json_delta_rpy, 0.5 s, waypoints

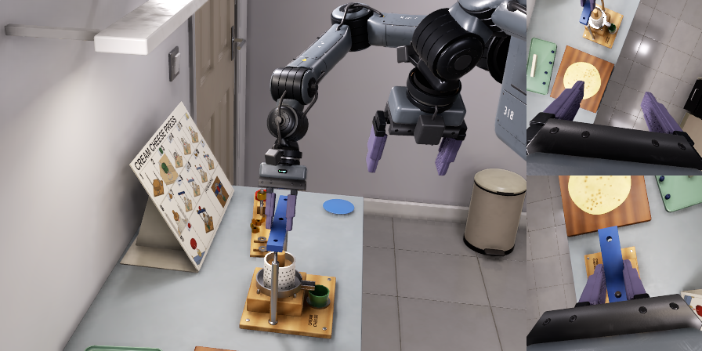R 504 -146 222, 13 46 -88, 96 -28 -1, 30. L 379 173 504, 1 -35 -94, -99 9 -4, 94. Base. Camera 729 1018 907, -14 -89 -44, -99 15 3

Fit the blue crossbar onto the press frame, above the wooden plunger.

{"right": {"position": {"x": -0.7, "y": -0.2, "z": -11.9}, "rotation": {"roll": 0.1, "pitch": 0.0, "yaw": 0.4}, "grip": 0.20}, "left": {"position": {"x": 0.1, "y": -0.4, "z": 0.6}}, "base": {"forward": -0.3, "left": -0.2, "turn_left": 0.0}}
